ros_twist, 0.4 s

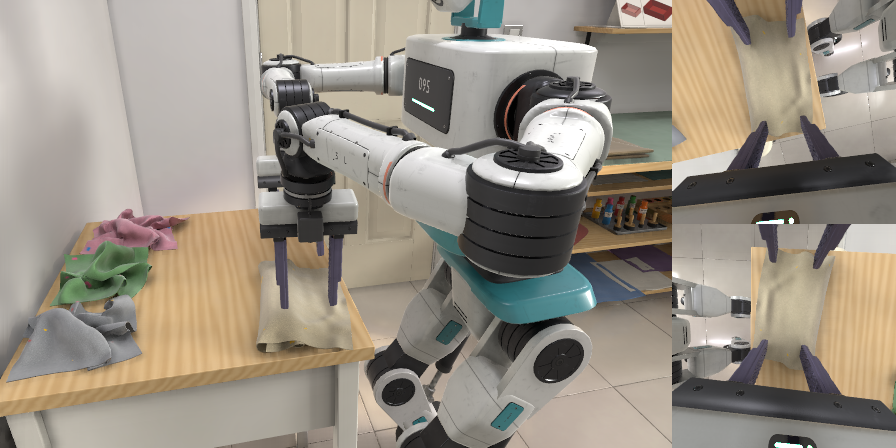R 367 17 869, 0 14 -99, 100 -9 -2, 60. L 377 174 870, 0 -10 -100, -100 8 0, 60. Base. Camera 470 790 1270, -19 -89 -41, -98 21 0

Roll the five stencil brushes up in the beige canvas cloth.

right_twist: {linear: {x: 0.084, y: 0.025, z: 0.004}, angular: {x: 0.22, y: 0.01, z: 0.01}}
right_gripper: {position: 0.072}
left_twist: {linear: {x: 0.081, y: -0.040, z: 0.006}, angular: {x: -0.14, y: 0.02, z: 0.00}}
left_gripper: {position: 0.072}
cmd_vel: {linear: {x: 0.000, y: 0.000}, angular: {z: 0.000}}
